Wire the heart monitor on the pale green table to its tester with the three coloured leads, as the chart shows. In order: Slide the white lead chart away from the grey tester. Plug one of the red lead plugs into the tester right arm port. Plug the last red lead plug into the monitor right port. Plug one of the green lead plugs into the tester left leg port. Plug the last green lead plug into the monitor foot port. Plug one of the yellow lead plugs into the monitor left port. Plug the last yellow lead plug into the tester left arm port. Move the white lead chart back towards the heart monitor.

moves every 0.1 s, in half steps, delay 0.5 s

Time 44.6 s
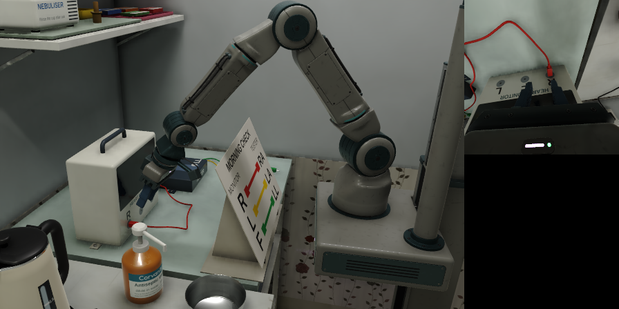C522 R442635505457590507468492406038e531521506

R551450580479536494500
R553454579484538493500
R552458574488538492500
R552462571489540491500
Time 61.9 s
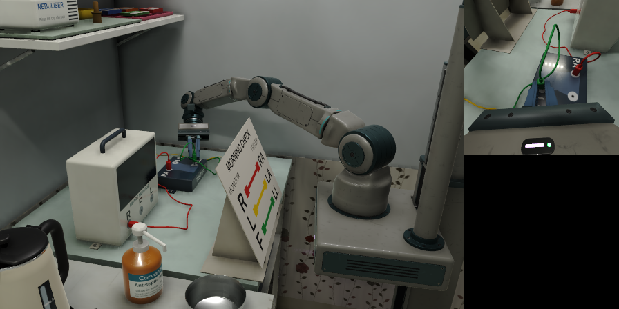C522 R465644595508563423401499489013e523582584

R500524500
R500524500
R500522500
hold
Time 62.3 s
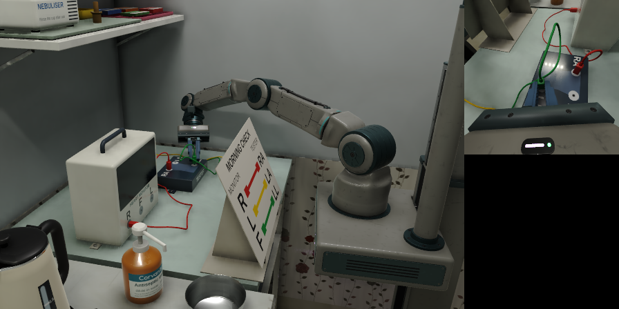C522 R466646595508563422401499489013e523583584

hold
R500510500
R500500500
R500496500
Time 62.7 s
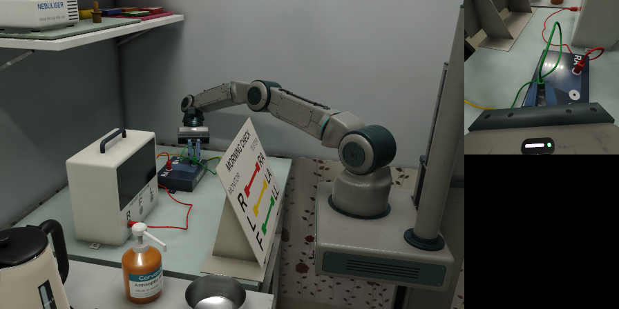C522 R466647595508562422401499489013e523585584

hold
hold
R500496500500500500519
hold
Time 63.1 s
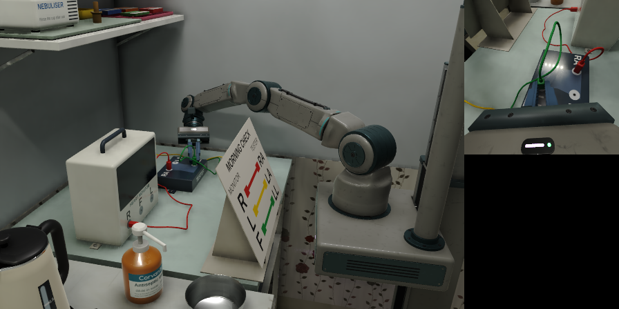C522 R465647595508562422401499489013e523584584

hold
hold
R500498503503500500500
R499494508508500501500
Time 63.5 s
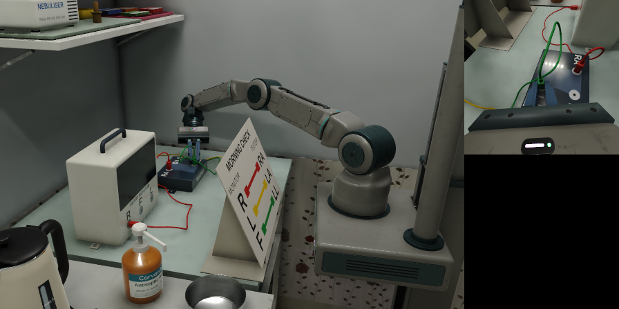C522 R465647595508563423401499489015e523583584

R498488520517500502500
R499480533527498504500
R498476541534496506500
R493476542536490512500
R492482538533482514500
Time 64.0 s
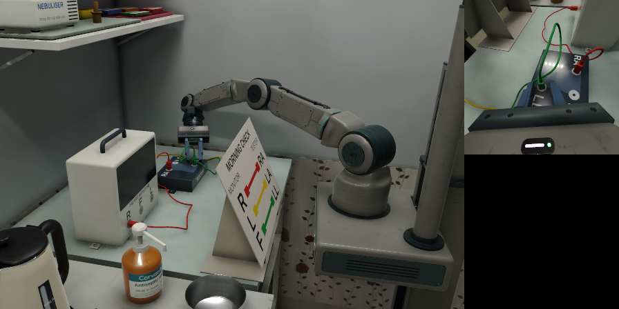C522 R465646596508563423401499489032e523583584

R492486530527476517500
R492492528522472520500
R492494525521470522500
R491494523519470520500
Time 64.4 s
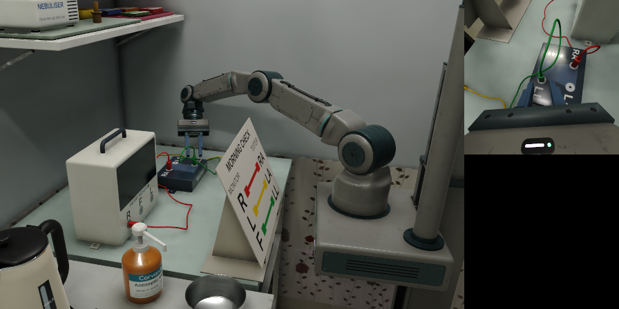C522 R465643601507575434401499488032e523575582

R490492522519470520500
R491494523519470520500
R492496525519470520500
R491500523519470520500
